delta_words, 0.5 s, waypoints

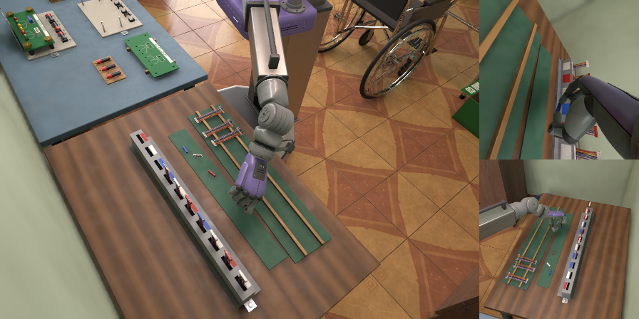R 47 740 400, -50 86 -7, 7 -4 -100, 4, tips 17 30 104, 18 65 105, 7 34 76, -8 29 69, -17 31 61. Base. Camera 1593, 6 81 58, 100 -7 0

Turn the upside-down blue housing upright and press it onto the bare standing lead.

R left 1 down 30 near 2 tipnear 2 ccw 3 tipleft 21 close 4t500502499i500496499m500500500r499500499l501500500 B500500500
